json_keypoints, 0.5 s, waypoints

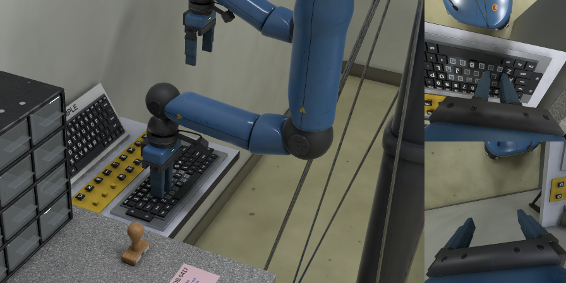R 511 -260 146, 0 0 -100, 0 100 0, 94. L 377 203 28, 1 0 -100, -1 100 0, 25. Base. Camera -233 1360 952, 33 -79 -52, -91 -42 5
{"right": {"points": [510.6, -259.9, 266.4, 510.6, -316.9, 146.4, 510.7, -202.9, 146.4]}, "left": {"points": [376.6, 202.1, 148.0, 377.0, 225.0, 28.1, 377.4, 180.2, 27.9]}, "base": [0.0, 0.0, 0.000]}

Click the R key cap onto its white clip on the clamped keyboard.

{"right": {"points": [511.3, -258.9, 265.9, 511.2, -316.0, 145.9, 511.3, -202.0, 145.9]}, "left": {"points": [408.1, 198.8, 164.8, 408.2, 221.1, 44.7, 408.2, 176.2, 44.8]}, "base": [0.5, 0.0, 0.000]}
